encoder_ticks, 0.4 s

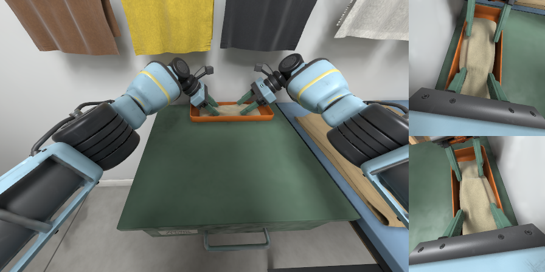R joints 122 15 -65 24 109 -88 -85, 730 -158 836, 2 68 -73, 100 4 6, 59. L joints 122 -7 -65 17 103 -74 -73, 725 -48 831, 7 -68 -73, -100 -1 -8, 48. Torso joints 252. Base. Head 0 45. Camera 241 0 1154, 71 0 -71, 0 -100 0
3431,2218,1305,2325,3286,1051,1082,59,3438,1971,1310,2247,3221,1208,1217,48,252,0,0,2048,2047,2560

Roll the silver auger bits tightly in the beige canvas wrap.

3434,2212,1305,2312,3286,1048,1076,59,3452,1943,1284,2183,3251,1202,1190,39,251,0,0,2048,2046,2558
